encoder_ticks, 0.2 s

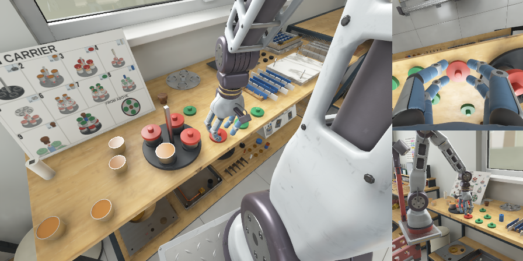R joints 12 5 142 -1 33 -106, 611 -68 48, 0 -1 -100, -7 100 -1, 35, tips 19 -25 147, 18 26 147, -18 25 147, -18 -25 147. Torso joints 352. Base. Camera 304 159 462, 62 -26 -74, -39 -92 0
2187,2104,3660,2042,2427,844,35,19,-25,147,18,26,147,-18,25,147,-18,-25,147,352,0,0,2048

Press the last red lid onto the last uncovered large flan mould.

2188,2106,3660,2044,2425,842,35,19,-25,147,18,26,147,-18,25,147,-18,-25,147,352,0,0,2048
